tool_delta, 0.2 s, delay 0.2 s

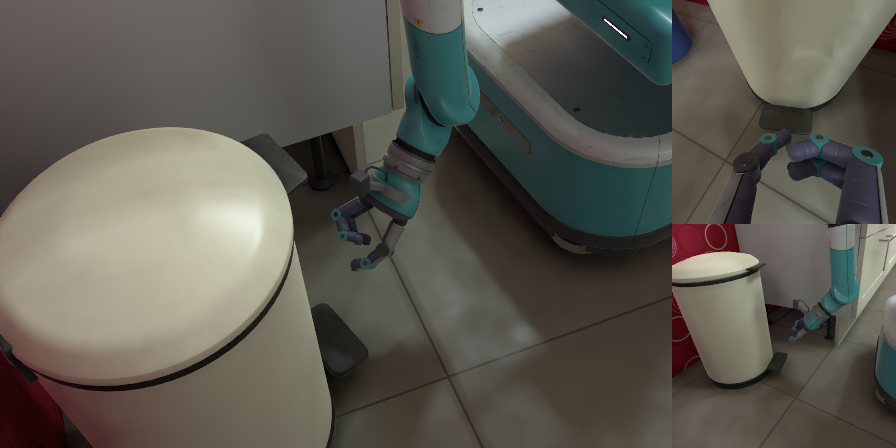R -53 808 589, -50 69 -52, -72 0 69, 0, tips 0 0 122, 10 9 91, -10 9 91. Camera 962, -8 78 63, 100 10 0

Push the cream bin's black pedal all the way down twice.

R499500483t500500500i500500500m500500500
